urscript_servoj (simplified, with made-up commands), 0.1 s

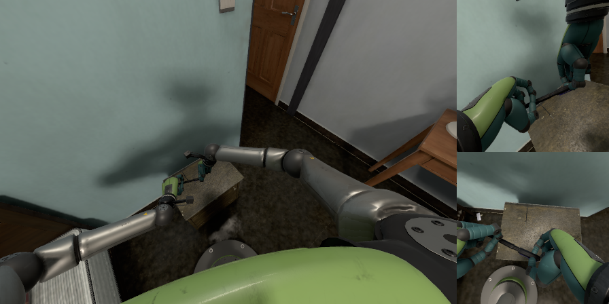R joints 50 16 -81 70 61 -56 60, 492 34 223, -52 33 -79, 85 8 -52, 1, tips 17 35 107, 19 56 106, 6 45 63, -10 43 56, -22 42 51. L joints 36 42 -92 99 -32 -54 120, 491 126 229, 38 -22 -90, -92 -8 -38, 0, tips 18 -42 105, 23 -51 105, 6 -45 63, -10 -43 56, -22 -42 51. Camera 121 -19 949, 57 -15 -81, -25 -97 0
right: servoj([0.8696, 0.2803, -1.4223, 1.2183, 1.0588, -0.9812, 1.0535])
right: rq_move(252)
right: set_thumb([0.017, 0.035, 0.107])
right: set_index([0.019, 0.056, 0.106])
right: set_middle([0.006, 0.045, 0.063])
right: set_ring([-0.010, 0.043, 0.056])
right: set_little([-0.022, 0.042, 0.051])
left: servoj([0.6347, 0.7246, -1.6052, 1.7218, -0.5568, -0.9446, 2.0893])
left: rq_move(255)
left: set_thumb([0.018, -0.042, 0.105])
left: set_index([0.023, -0.051, 0.105])
left: set_middle([0.006, -0.045, 0.063])
left: set_ring([-0.010, -0.043, 0.056])
left: set_little([-0.022, -0.042, 0.051])

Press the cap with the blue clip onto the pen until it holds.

right: servoj([0.8688, 0.2826, -1.4208, 1.2213, 1.0585, -0.9788, 1.0532])
right: rq_move(255)
right: set_thumb([0.019, 0.048, 0.099])
right: set_index([0.021, 0.046, 0.101])
right: set_little([-0.021, 0.041, 0.051])
left: servoj([0.6351, 0.7250, -1.6058, 1.7219, -0.5540, -0.9436, 2.0887])
left: rq_move(254)
left: set_thumb([0.020, -0.050, 0.099])
left: set_index([0.021, -0.045, 0.102])
left: set_ring([-0.010, -0.043, 0.055])
